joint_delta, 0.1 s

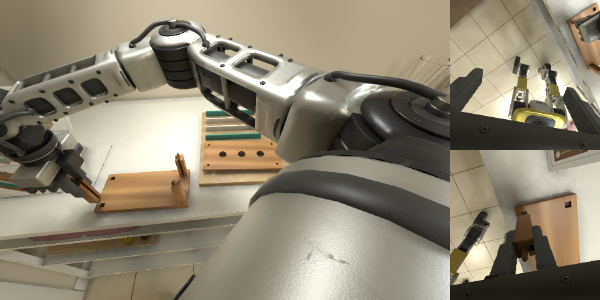R joints 91 9 -100 75 -86 81 20, 485 0 967, 0 0 -100, 71 -70 0, 21. L joints 144 40 -112 101 132 -98 56, 365 171 1254, 0 0 -100, 0 -100 0, 110. Torso joints 463. Base. Head -49 48. Camera 91 -60 1334, 44 -51 -74, -76 -65 0

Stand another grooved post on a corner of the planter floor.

R494499497498496494500479
